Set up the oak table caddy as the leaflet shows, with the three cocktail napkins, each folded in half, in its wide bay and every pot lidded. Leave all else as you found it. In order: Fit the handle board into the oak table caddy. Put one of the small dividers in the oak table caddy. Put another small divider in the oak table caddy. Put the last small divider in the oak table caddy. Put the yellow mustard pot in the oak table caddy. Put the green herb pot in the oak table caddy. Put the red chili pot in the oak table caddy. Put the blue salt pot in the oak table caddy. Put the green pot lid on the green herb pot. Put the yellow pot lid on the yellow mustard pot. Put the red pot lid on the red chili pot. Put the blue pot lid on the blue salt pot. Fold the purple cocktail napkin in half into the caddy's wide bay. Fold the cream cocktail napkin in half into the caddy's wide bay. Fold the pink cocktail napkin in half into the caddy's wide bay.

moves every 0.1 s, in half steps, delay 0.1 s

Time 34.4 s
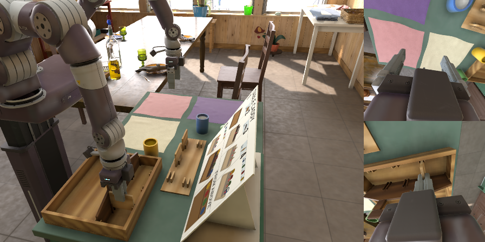C531 R457652394500600500476500403005e438527404 L493623537499600500478500402094e457506534

R498510502
R498510502
R498510500
R500510500
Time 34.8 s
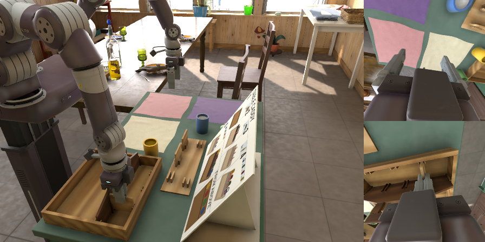C531 R456654394500600500476500403005e439529404 L493623537499600500478500402094e457506534

R498510500
R498510500
R498510500
R498506500
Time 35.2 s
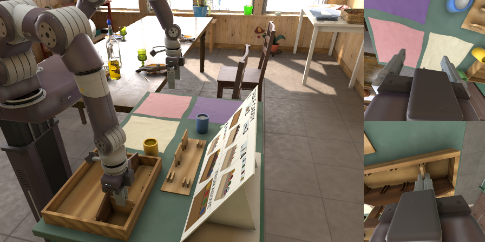C531 R457657394500600500476500403005e440532403 L493623537499600500478500402094e457506534

R498498500
hold
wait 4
R498498500500500500525
hold
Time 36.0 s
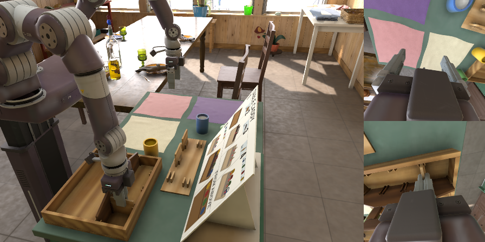C531 R457657394500600500476500403005e440532403 L493623537499600500478500402094e457506534

hold
hold
hold
hold
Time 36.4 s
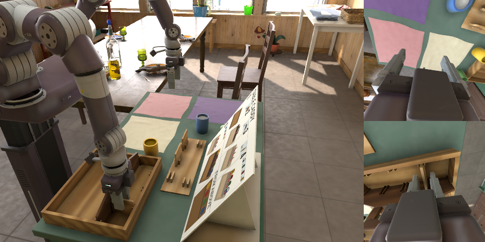C531 R457657394500600500476500403030e440532403 L493623537499600500478500402094e457506534

R498494502
R498486502
R500466500
R502450502500502500500
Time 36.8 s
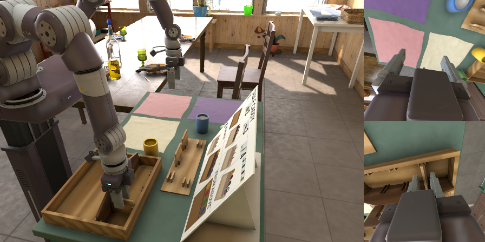C531 R457655394500600500476500403030e439531403 L493623537499600500478500402094e457506534

R507446512500508500500
R514454523500516500500
R522472533500524500500
R525488542502532502500
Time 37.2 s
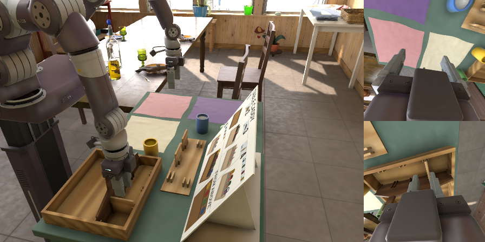C531 R460645398500600500465500406030e437522409 L493623537499600500478500402094e457506534

R529496546502536500500
R529498548500536500500
R529498548500536500500
R529498548500536500500
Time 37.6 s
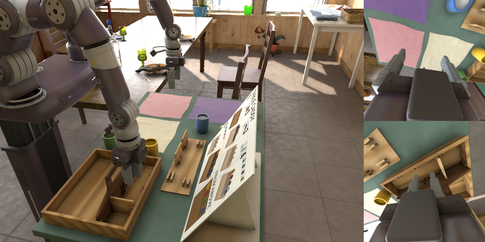C531 R466645408499600499442499419030e441522416 L493623537499600500478500402094e457506534

R529498546502536498500
R527498546502536498500
R529498546502536498500
R529498548500536500500
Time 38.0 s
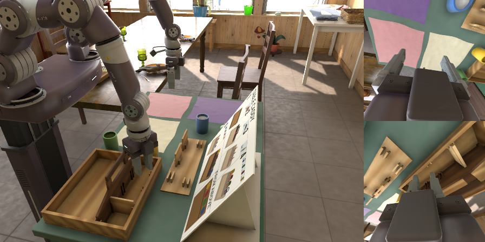C531 R472645417500600500425500434030e443523422 L493623537499600500478500402094e457506534

R529498548500536500500
R529498546500536500500
R527498546502536498500
R527498546502536498500
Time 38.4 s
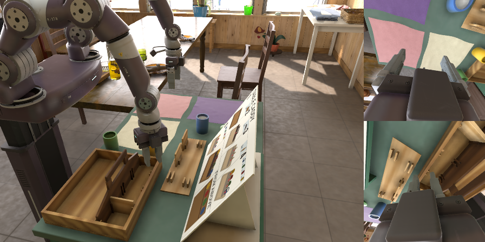C531 R478644427499600499410499456030e446524429 L493623537499600500478500402094e457506534

R529496546502536498500
R529496548500536500500
R529498546500536500500
R529498546502536498500
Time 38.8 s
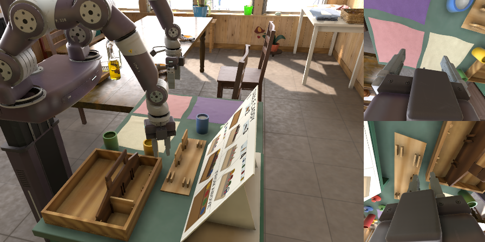C531 R485644437499600499402499481030e448526436 L493623537499600500478500402094e457506534

R527498546502536498500
R529498546500536500500
R527500544500536500500
R527506542502532500500
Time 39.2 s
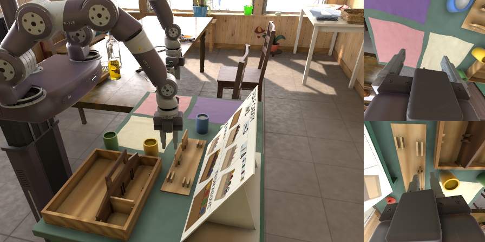C531 R491644447499600499400499508030e451529442 L493623537499600500478500402094e457506534

R524522537502526498500
R520540529500518498500
R513552521500510498500
R507554514
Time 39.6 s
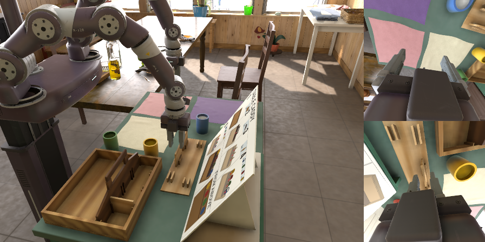C531 R496650454499600499403500525030e453536447 L493623537499600500478500402094e457506534

R502540506
R500520500
hold
R498500498
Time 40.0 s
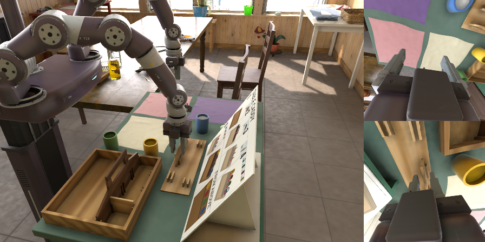C531 R497658456500600500403500526030e456544448 L493623537499600500478500402094e457506534

hold
hold
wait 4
R498498498500500500470
hold
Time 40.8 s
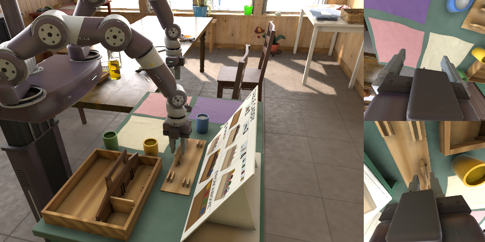C531 R497658456500600500403500526030e456544448 L493623537499600500478500402094e457506534

hold
hold
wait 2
R498494498
R498484498
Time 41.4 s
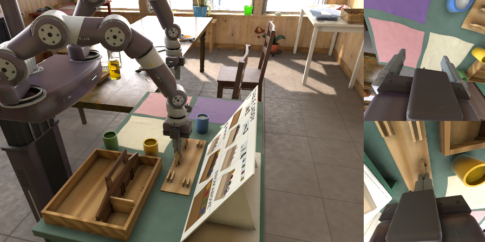C531 R497658456500600500403500526005e456544448 L493623537499600500478500402094e457506534

R498460498
R496438496500498500500
R492430493500494500500
R489438487500488502500
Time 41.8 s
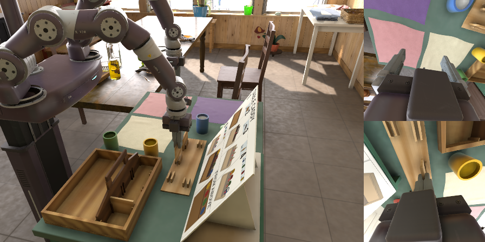C531 R497649455500600500403501525005e454538448 L493623537499600500478500402094e457506534

R484458477500478502500
R480478467500470500500
R475492461500464500500
R473496462500462500500
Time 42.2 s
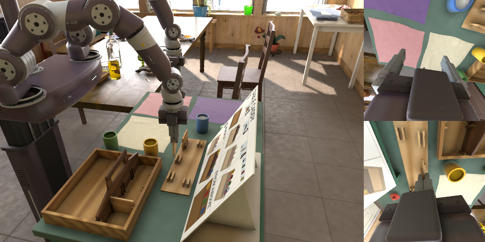C531 R494641450500600500400500507005e451529445 L493623537499600500478500402094e457506534

R473496462500462500500
R473498460500462502500
R475496459500462500500
R473498462498462500500
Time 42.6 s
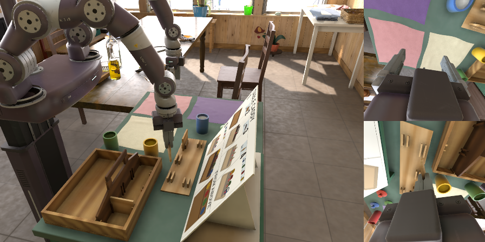C531 R489641442500600501402500479005e449526440 L493623537499600500478500402094e457506534

R475496461498462500500
R475496461500462500500
R473498462500464500500
R475498461498464500500
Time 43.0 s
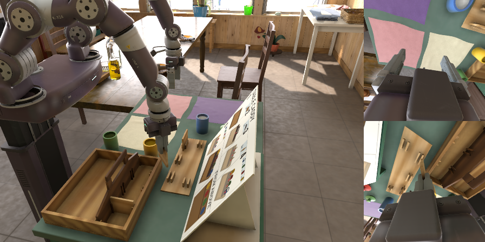C531 R484641434500600500412501453005e447524435 L493623537499600500478500402094e457506534

R475496461498464502500
R473496462500462502500
R475496461500462500500
R473498462500462500500
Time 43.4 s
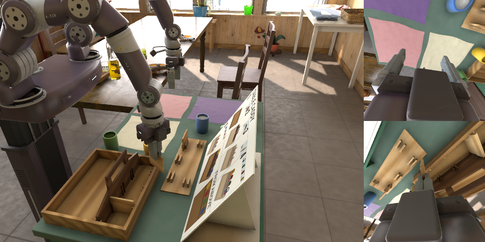C531 R479640426500600500428500431005e445522430 L493623537499600500478500402094e457506534

R473498462500462500500
R475496461500462500500
R475496461498462500500
R474496464498462500500
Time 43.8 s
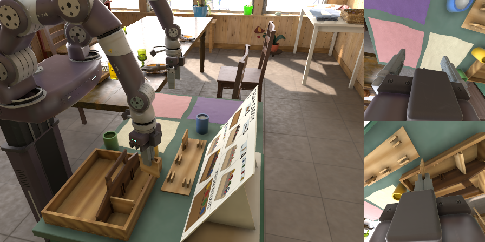C531 R475640418500600501450501414005e443520424 L493623537499600500478500402094e457506534

R470500466498464500500
R466504470500468500500
R459510485500478500500
R454516497500488500500
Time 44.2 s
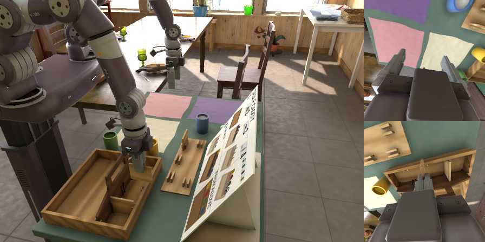C531 R468640411500600500472500404005e440519419 L493623537499600500478500402094e457506534

R464514502
R478508503
R490502503
hold
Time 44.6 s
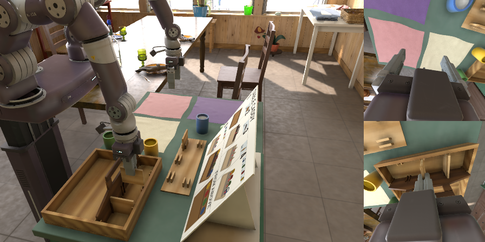C531 R462643412500600500476500403005e439520418 L493623537499600500478500402094e457506534

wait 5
R500498502
hold
R498498500
hold
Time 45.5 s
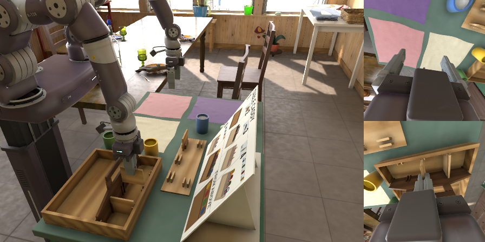C531 R462643412500600500476500403005e439520419 L493623537499600500478500402094e457506534

hold
R496500500
R496502500
R494506500
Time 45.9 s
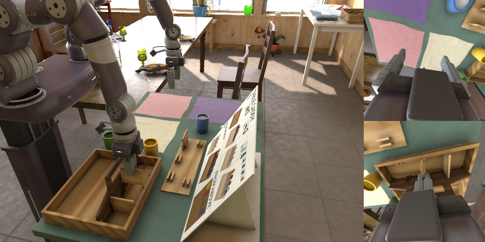C531 R462643412500600500476500403005e439520418 L493623537499600500478500402094e457506534

R492508501
R492508503
R492508503
R494510500
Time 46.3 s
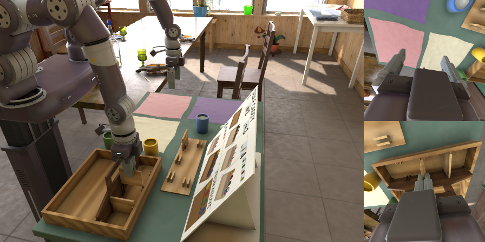C531 R461645412500600500476500403005e440521418 L493623537499600500478500402094e457506534

R496510500
R498510500
R498510500
R498510500
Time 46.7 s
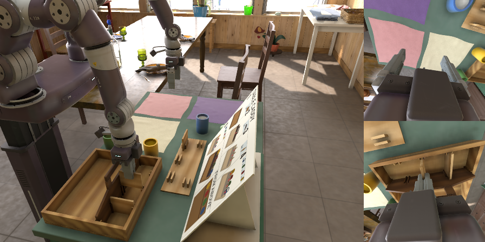C531 R461648412500600500476500403005e441523418 L493623537499600500478500402094e457506534

R498510500
R498510500
R498510500
R498510500
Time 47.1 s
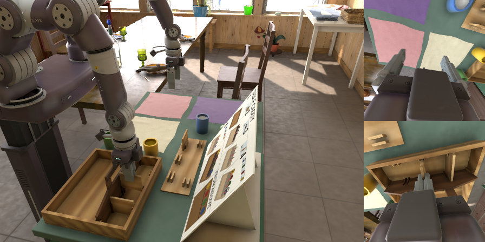C531 R461650412500600500476500403005e442525418 L493623537499600500478500402094e457506534

R498510500
R498510498
R498510498
R498510500
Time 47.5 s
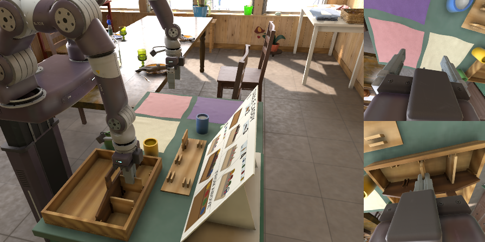C531 R461653412500600500476500403005e443527417 L493623537499600500478500402094e457506534

R498510500
R498510500
R498510500
R498510500
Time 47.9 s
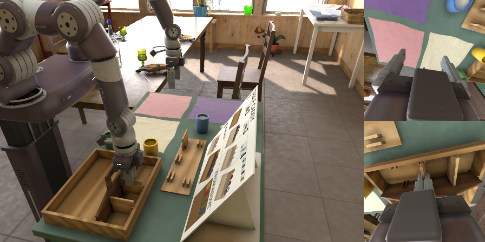C531 R461655412500600500476500403005e444530417 L493623537499600500478500402094e457506534

R498510500
R498510500
R498506500
R498498500
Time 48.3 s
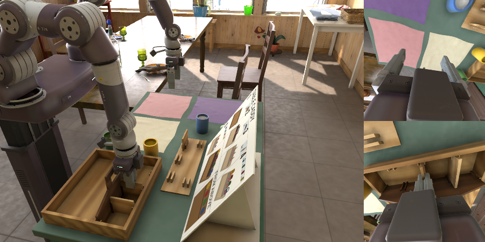C531 R460657412500600500476500403005e444531417 L493623537499600500478500402094e457506534

hold
hold
hold
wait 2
R500498500500500500525
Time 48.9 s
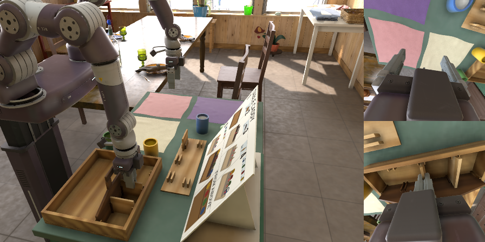C531 R460657412500600500476500403005e444531417 L493623537499600500478500402094e457506534

hold
hold
hold
hold
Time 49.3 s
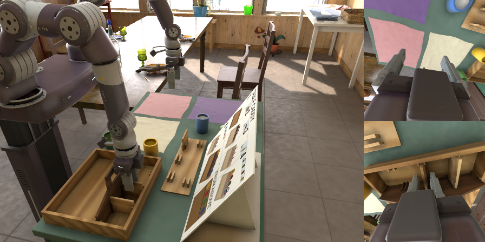C531 R461657412500600500476500403030e445531417 L493623537499600500478500402094e457506534

hold
R498494500
R498486500
R500468500
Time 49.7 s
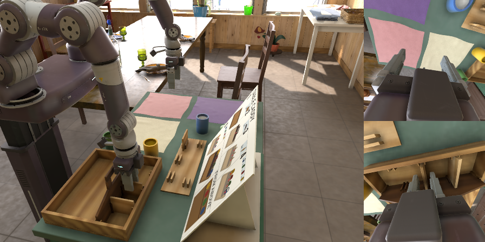C531 R461657412500600500476500403030e444531417 L493623537499600500478500402094e457506534

R500450502
R507446512500508500500
R514454523500516500500
R522472537500524500500
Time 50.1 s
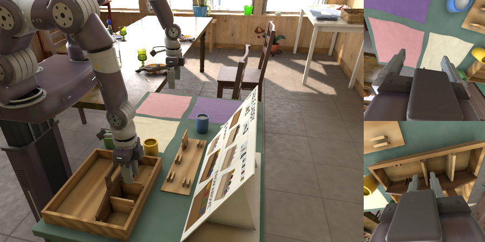C531 R461648413500600500474500404030e441523419 L493623537499600500478500402094e457506534

R527488546500532502500
R529496550500536502500
R531498552500536500500
R529498552500536498500
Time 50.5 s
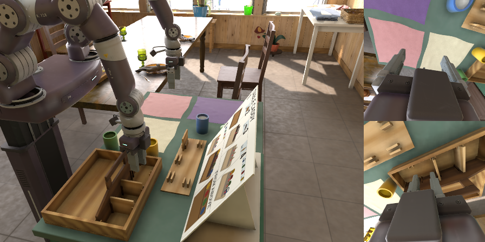C531 R467644422499600499454499411030e443521426 L493623537499600500478500402094e457506534

R531498552502536498500
R531498552502536500500
R531498552502536500500
R529498552500536498500
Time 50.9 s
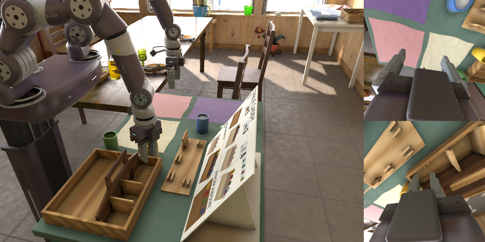C531 R474644433499600499432499426030e445523434 L493623537499600500478500402094e457506534

R529498552500538498500
R531498550502536498500
R531498550502536500500
R531498550502536500500
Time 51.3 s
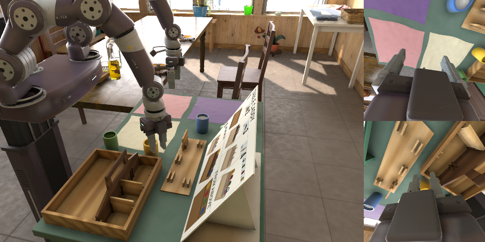C531 R482644446500600499413499450030e448526443 L493623537499600500478500402094e457506534

R529498550500536500500
R529498552500536498500
R529498550502536498500
R531498550502536498500
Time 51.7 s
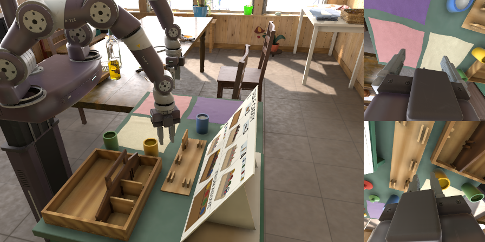C531 R489644457499600499403499475030e450530450 L493623537499600500478500402094e457506534

R529498550500536500500
R529498550500536500500
R531498550502536498500
R529500550502534498500
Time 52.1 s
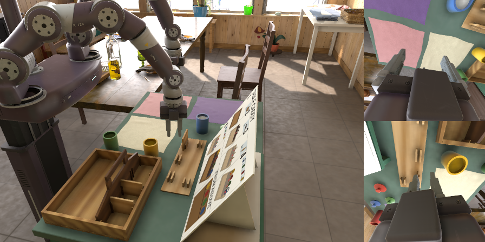C531 R495644468499600499400499501030e452535456 L493623537499600500478500402094e457506534

R527504548502532498500
R525522539500526498500
R520540529500518500500
R513554521502510500500
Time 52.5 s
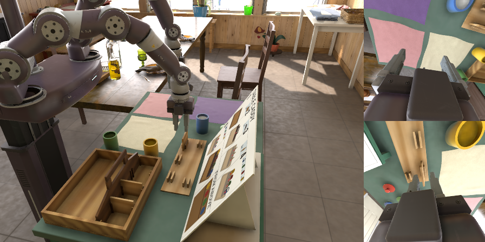C531 R501646476500600499402500521030e453541460 L493623537499600500478500402094e457506534

R509556513502504498500
R502540504
R500520500
hold
